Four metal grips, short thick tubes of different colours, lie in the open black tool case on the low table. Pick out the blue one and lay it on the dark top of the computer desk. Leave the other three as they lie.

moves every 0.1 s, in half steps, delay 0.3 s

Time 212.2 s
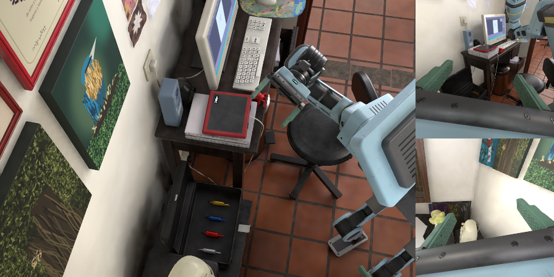C562 R525783427435507424430458557110e562849501 L576838324456507589587527541110e653890280

hold
R500502500 L500498500
R499510499e496510496 Le494504495
R499520499e494520495 Le488510492
R499526499e494528495 Le484514491
R500530500e493532493 Le481514488
R500534500e493536493 Le480516487
R500536500e493538493 Le478516485
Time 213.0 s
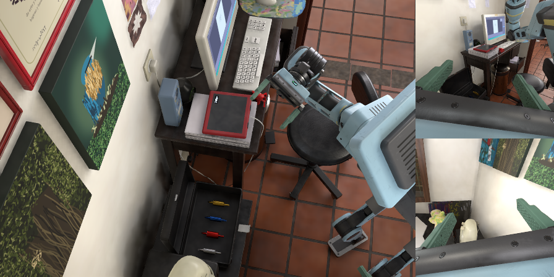C562 R524785427435507424430458557110e561851500 L576838324456507589587527541110e652891279

R500534500e493536493 Le478516485
R501530501e494532495 L500500500e481514488
R501524501e496526496 Le484512491
R501518501e496518496 Le490510493
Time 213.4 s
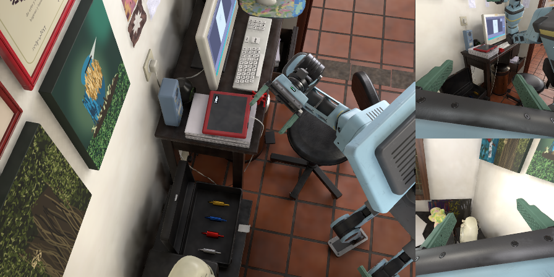C562 R524793427435507424430458557110e559860499 L576838324456507589587527541110e648895277

Re496510496 L500502500
L500502500
hold
hold
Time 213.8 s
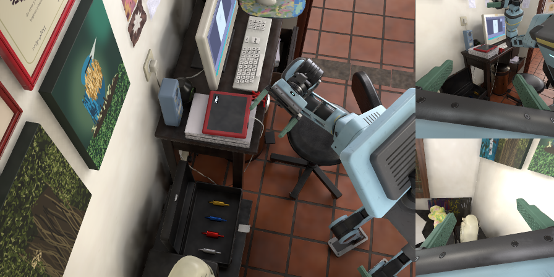C562 R524798427435507425430458557110e558866498 L576838324456507589587527541110e644897274

R492518503501500496500
R482538505501502490500
R471560506502504483500
R462578503502506477500
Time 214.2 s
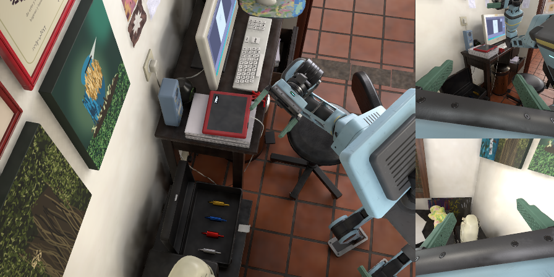C562 R524798427435507424430458557110e558866498 L576838324456507589587527541110e644897274

R460590499502506474500
R460598493501508472500
R463602488501510472500
R465602482501510472500
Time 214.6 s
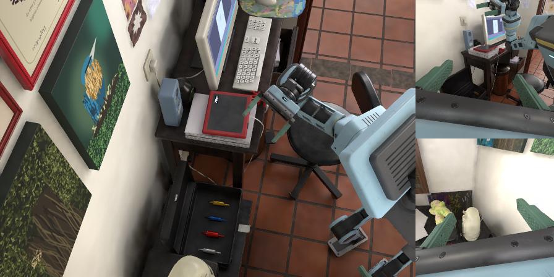C562 R519811428434515426426466558110e559874495 L576838324456507589587527541110e644897274

R469602477500510470500
R472600474499512472500
R474600469499512475500
R477600466499512475500
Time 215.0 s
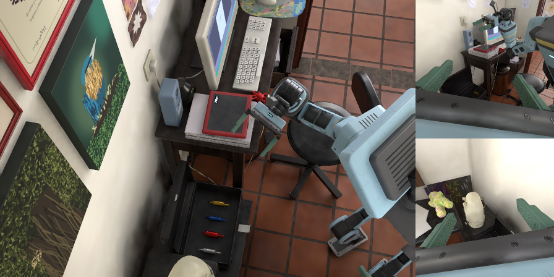C562 R510833425434530431425481563110e564885492 L576838324456507589587527541110e644897274

R481600464500514473500
R483598463500516473500
R483598460499516475500e503524481
R483598460497516476500e502528474
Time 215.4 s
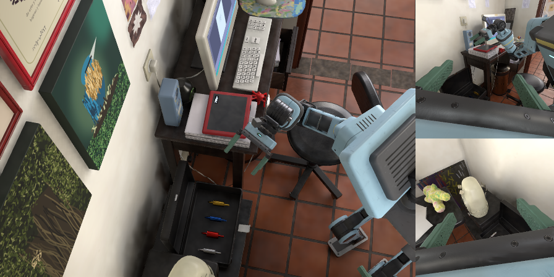C562 R504855419436543436428497570110e570893490 L576838324456507589587527541110e644897274

R485596460500516476500e499526472
R488596460500516476500
R488598460500518476500
R488598460502520477500
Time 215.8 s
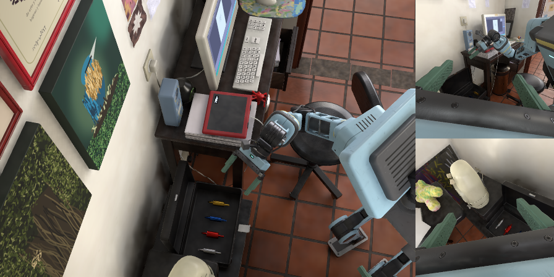C562 R500877410438555443438511578110e571898487 L576838324456507589587527541110e644898274

R488596460502520480500 L500500500
R490600461503520479489
R490600466503520479500
R487600469506522478479
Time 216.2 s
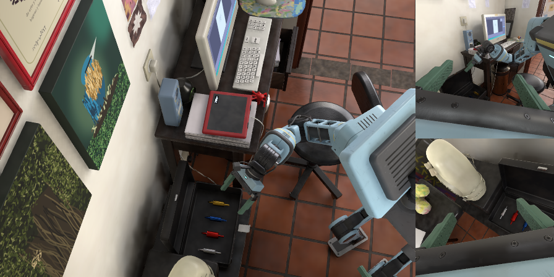C562 R498899401442566452452521586110e570904478 L576838324456507589587527541110e644897274

R487600472508522480500
R488604478508522480490
R487606488510524480500e495514455
R484604494515524481489e473494473
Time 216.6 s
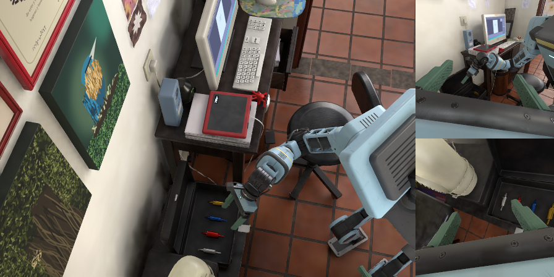C562 R495921393447576463470524592088e570911467 L576838324456507589587527541110e644897274

R482604505519524482500e457478488
R478602521520524483489e451472491
R476598538522522485500e451470488
R474590549526518486490e451466482
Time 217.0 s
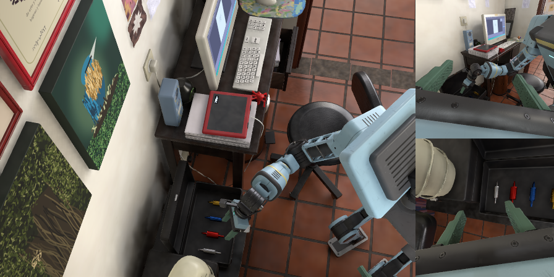C562 R492944389454586479490519598067e568913457 L576838324456507589587527541110e644898274

R472582564529516489500e452464481
R471574574529514489500e455466478
R474560576528512490500e462470476
R475544569525508493500e469476475
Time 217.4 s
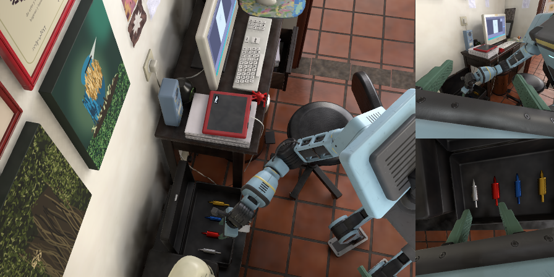C562 R487966396463593502508501600046e557906454 L576838324456507589587527541110e644897274

R481530553520504496500e478480480
R487520535513502498500e484486485
R494508519e493492493
R499502504e499498499
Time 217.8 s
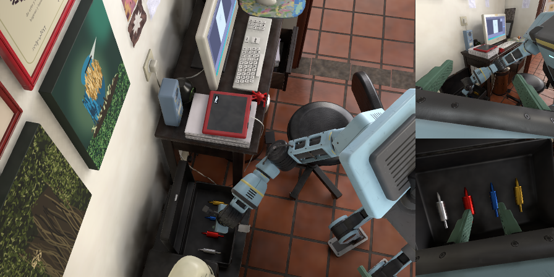C562 R481980412471592525517479596046e549900448 L576838324456507589587527541110e644898274

hold
hold
R499518504494500503500
R499540510490500508500
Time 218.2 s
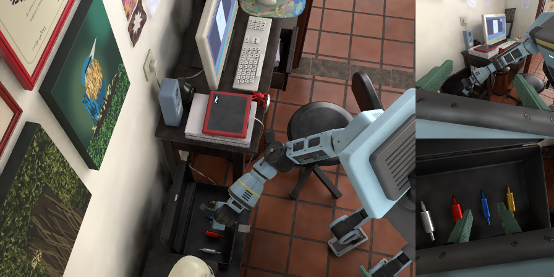C562 R479982417471591530517474595046e547898447 L576838324456507589587527541110e644897274

R498558514485500511500
R496566513482500514500
R498558511484500512500
R497544506485498511500
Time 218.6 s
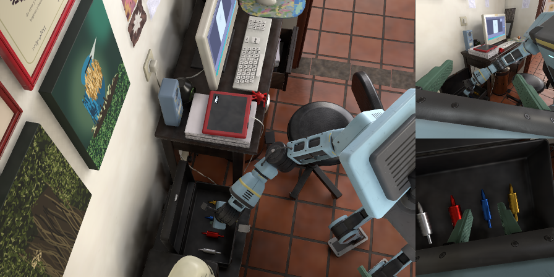C562 R479988418468591526518479596046e548899447 L576838324456507589587527541110e644898274

R495532506488498510500
R499528504489500509500
R499524501490500508500
R499518501492500506500
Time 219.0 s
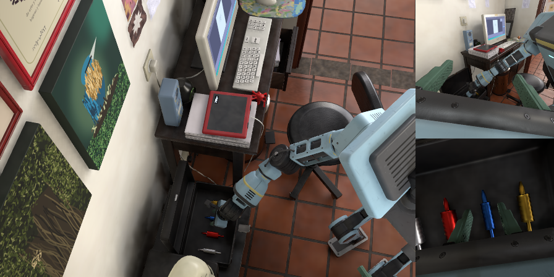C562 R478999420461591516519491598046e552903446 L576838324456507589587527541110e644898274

R499510501
hold
hold
R501500501500500500460
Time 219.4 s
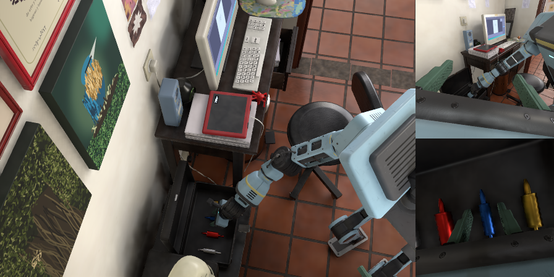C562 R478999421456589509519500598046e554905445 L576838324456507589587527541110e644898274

R501500501500500500460
R499500501500500500460
hold
R500500500
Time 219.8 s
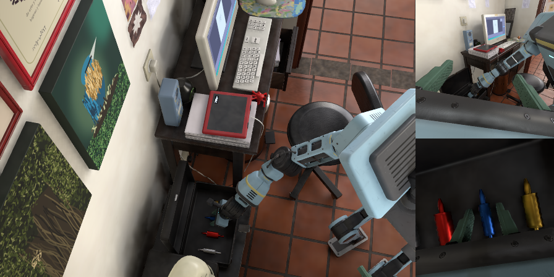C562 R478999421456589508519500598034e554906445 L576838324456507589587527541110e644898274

hold
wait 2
R501488499506500497500
R501476496512500492500
R501460490517500491500e477478501
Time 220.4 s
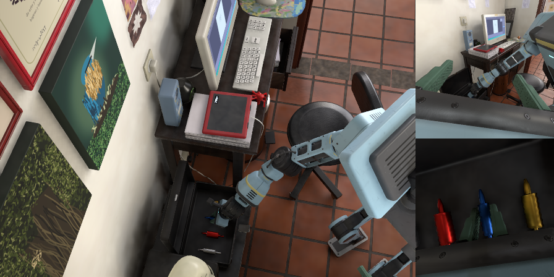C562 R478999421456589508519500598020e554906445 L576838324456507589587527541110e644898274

R499450483519498491500e473474500
R490446464521494500500e472476486
R479442443523488513500e470474467
R474436433525484520500e465466458
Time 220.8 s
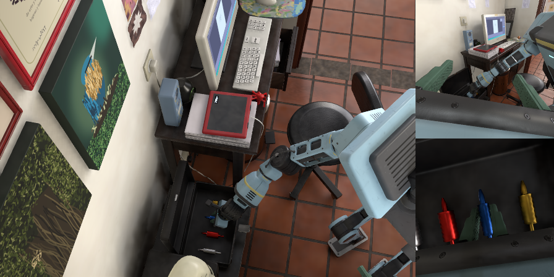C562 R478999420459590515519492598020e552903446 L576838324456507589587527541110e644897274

R473432435526484521500e465462455
R473426440524482522500e466458461
R473414443522482523500e464448468
R476402452521482522500e461438481
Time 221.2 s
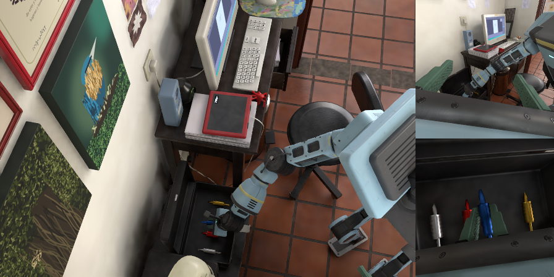C562 R474986410451583527512476596020e545897440 L576838324456507589587527541110e644897274

R483398463518482519500e460430493
R486392479514484518500e464424513
R492390490511486515500e472428534
R499390504506488511500
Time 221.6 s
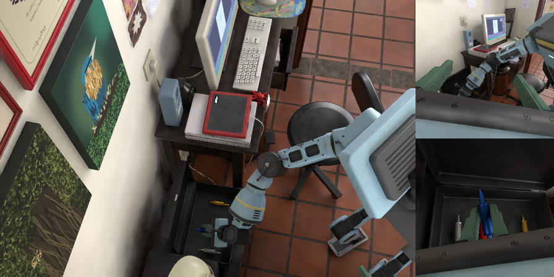C562 R468967397434568532505461592020e537886434 L576838324456507589587527541110e644898274

R502392515503490508500
R506394527499492507500
R509396535496494504500
R512402543494494500500e505442580
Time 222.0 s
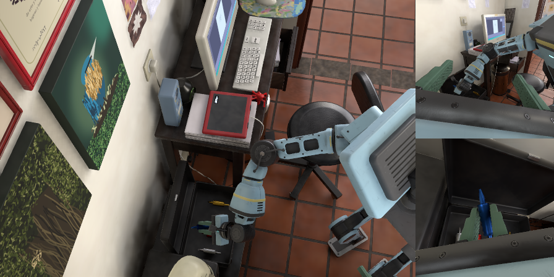C562 R467943395423557529500454589020e530870440 L576838324456507589587527541110e644898274

R517406550493496499500
R520410556493498499500
R520412561491500498500
R522416566490502496500
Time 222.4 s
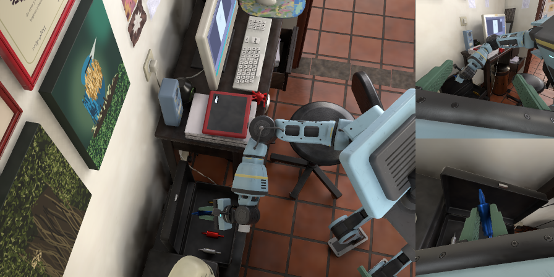C562 R469920402420555523496456590020e530858457 L576838324456507589587527541110e644898274

R523420567490502496500
R525424571490502493500
R525428577490504493500
R525432580488504492500
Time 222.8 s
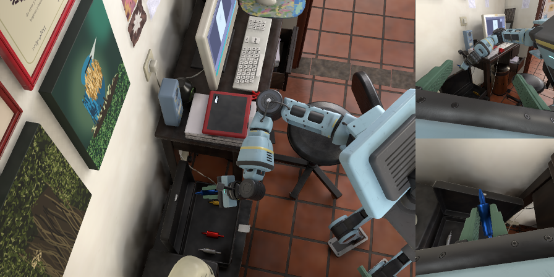C562 R474901415421558519495462592020e537849477 L576838324456507589587527541110e644898274

R528434579488504492500
R529438584488506492500
R530442586488506492500
R530446589490508491500
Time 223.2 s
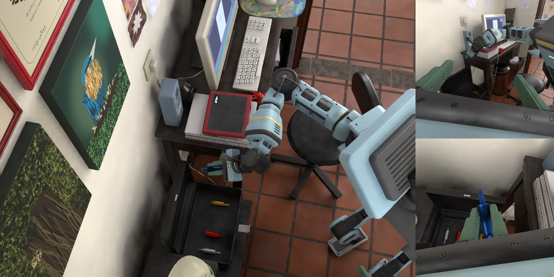C562 R479885432424563516495470595020e550844495 L576838324456507589587527541110e644898274

R531448591488508489500
R530454592488508489500e570514536
R531458596488508489500e566520528
R531464596488510489500e559520524
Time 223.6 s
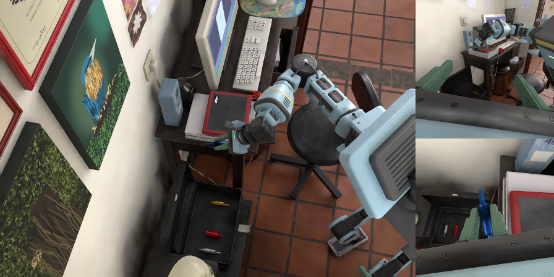C562 R486872451429569513498479598020e568844508 L576838324456507589587527541110e644898274

R532470599490512488500
R532476602490512488500
R532482605491512489500
R531496606492512488500e543514509
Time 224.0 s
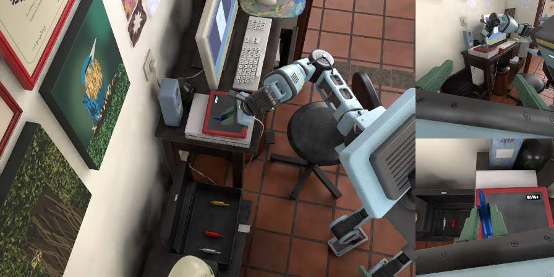C562 R493862472436576510503489599020e583848515 L576838324456507589587527541110e645897274

R529508605492512488500e537514507
R523524599492512488500e536510505
R518540590494512489500e530510503
R512552573497510492500e523508502
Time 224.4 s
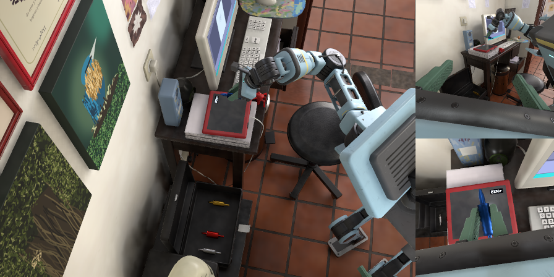C562 R500859495444583509511496599020e593850517 L576838324456507589587527541110e644898274

R503556554498506493500e518510501
R499558537500504494500
R495554523
R495548514500502500500
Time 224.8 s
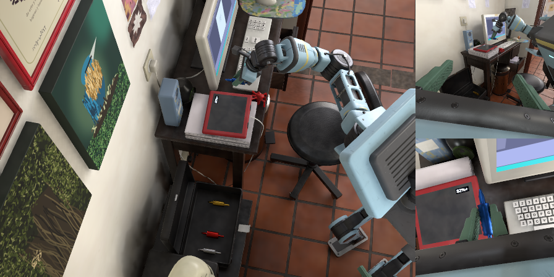C562 R505867515452587509519500598020e600853518 L576838324456507589587527541110e644898274

R495542512499502499500
R495536509e499508499
R496528504e499510499
R497516500
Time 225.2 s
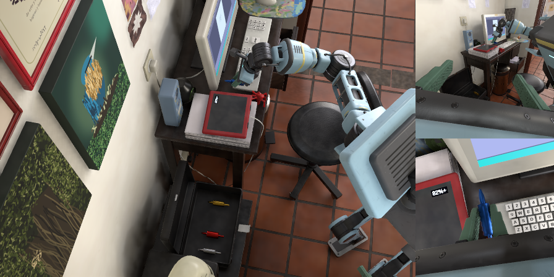C562 R504879521455589510521500598020e603854518 L576838324456507589587527541110e644897274

hold
R500500500
hold
R500502500
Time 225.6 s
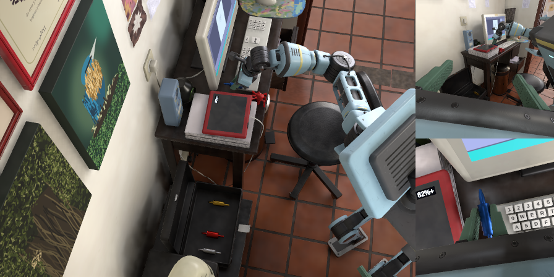C562 R503885522455589509521500598020e603855518 L576838324456507589587527541110e644898274

R493510499
R486520495
R483528495500502500500
R483528498
R482522499
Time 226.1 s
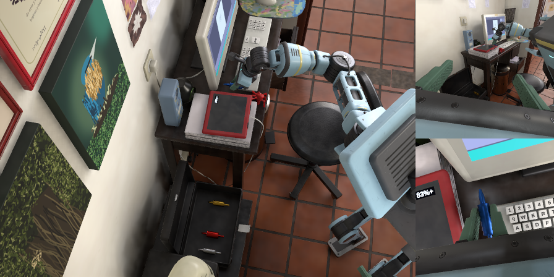C562 R502886522455589509521500598020e602855518 L576838324456507589587527541110e644898274

R482516502
R485514505
R487514505e491506498
R492512503e491508498
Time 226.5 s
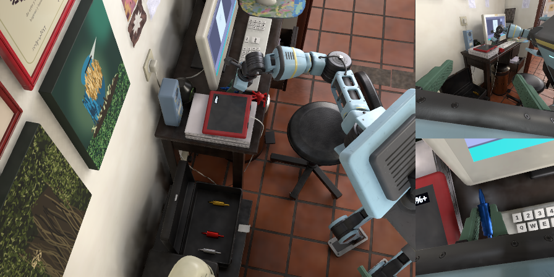C562 R498892521455589510522500598020e599855518 L576838324456507589587527541110e644898274

R496508502
R500504500
hold
hold
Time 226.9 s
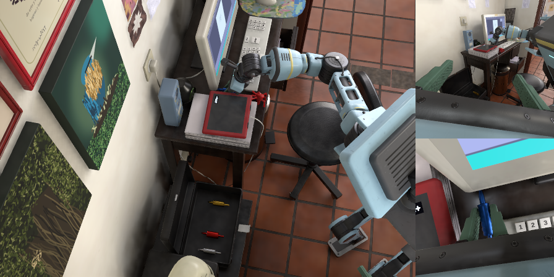C562 R495895522455589510522500598020e597856517 L576838324456507589587527541110e644897274

hold
R500502500500500500510
R500502500500500500508
hold
hold
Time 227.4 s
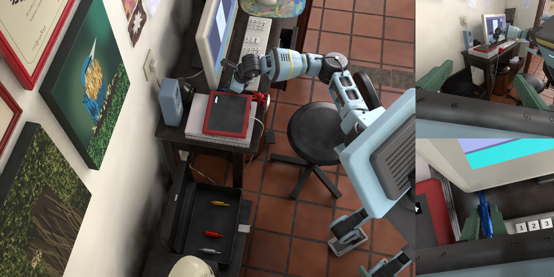C562 R495896522455589510522500598023e597856517 L576838324456507589587527541110e645897274

R501492501
R501478501
R504464501
R507454501
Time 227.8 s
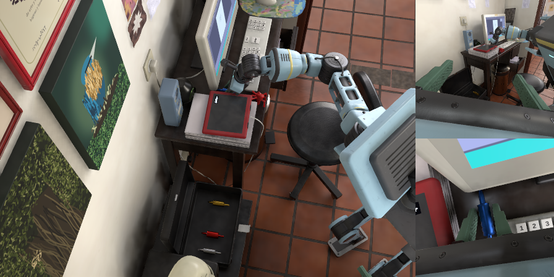C562 R495896522455589510522500598028e597856517 L576838324456507589587527541110e645897274

R511446499501500501500e504496501
R518440498502500504500e514500502
R529434494502500510540e530506503
R540432488504500517540e544514502
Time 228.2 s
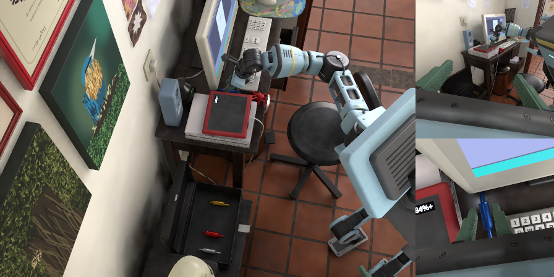C562 R497887523455589510522500598028e597854518 L576838324456507589587527541110e645897274

R545436487505500521540e555516502
R543444488505498521540e552518499
R533456490502498515540
R522470493501500511532
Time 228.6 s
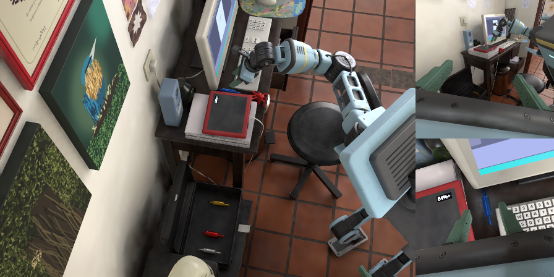C562 R504873521447584512522500598057e603855518 L576838324456507589587527541110e644897274

R514484497500500506500
hold
hold
R500502500500500500500
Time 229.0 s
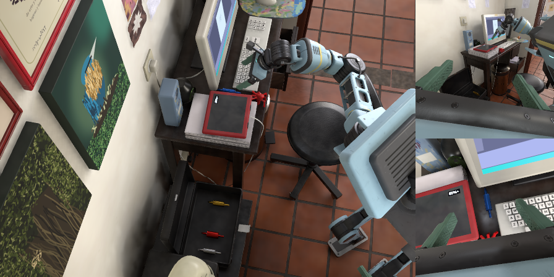C562 R511864519438577514521500598110e612858518 L576838324456507589587527541110e644898274

R500500500
hold
hold
hold
hold
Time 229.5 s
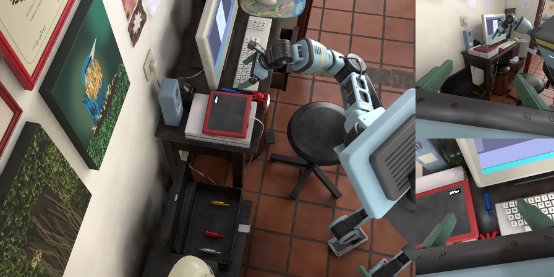C562 R511864519437577513521500598110e613859518 L576838324456507589587527541110e644898274

hold
hold
hold
hold
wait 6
